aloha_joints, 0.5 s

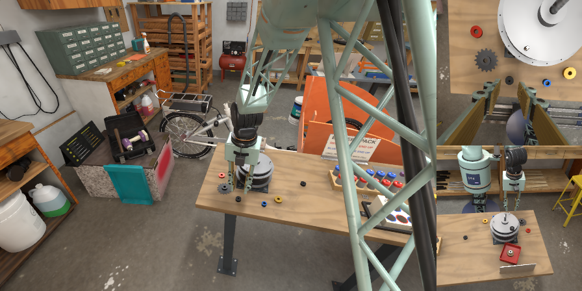R joints -32 35 115 0 30 27, 612 359 96, 0 0 -100, 9 -100 0, 41. Torso joints 148. Base. Camera 61 241 732, 74 29 -60, 36 -93 0
[-0.553, 0.616, 2.008, -0.002, 0.521, 0.466, 0.23, 0.148, 0.000, 0.000, 0.000]

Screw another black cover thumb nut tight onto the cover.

[-0.553, 0.656, 2.020, -0.004, 0.465, 0.010, 0.23, 0.148, 0.000, 0.000, 0.000]
